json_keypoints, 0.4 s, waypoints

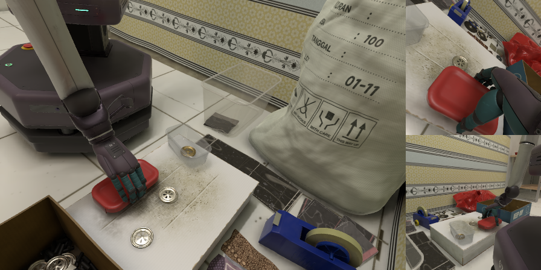R 459 209 126, 0 0 -100, 70 71 0, 94, tips 15 -11 124, 21 98 125, 4 98 125, -12 99 122, -27 92 108. Camera 883 291 641, -76 18 -63, 13 98 12
{"arm": {"points": [458.7, 209.4, 245.6, 418.8, 168.6, 125.8, 498.3, 249.9, 125.5], "thumb": [15.5, -10.7, 123.5], "index": [21.1, 97.7, 124.8], "middle": [4.3, 98.5, 125.4], "ring": [-12.2, 98.9, 121.8], "little": [-27.5, 91.9, 108.3]}}

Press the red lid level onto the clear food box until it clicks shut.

{"arm": {"points": [416.8, 258.2, 314.4, 400.8, 212.8, 193.8, 429.4, 307.6, 195.0], "thumb": [14.5, 21.3, 127.5], "index": [20.9, 78.4, 126.0], "middle": [4.3, 87.3, 125.4], "ring": [-12.2, 96.0, 122.3], "little": [-27.5, 91.9, 108.5]}}
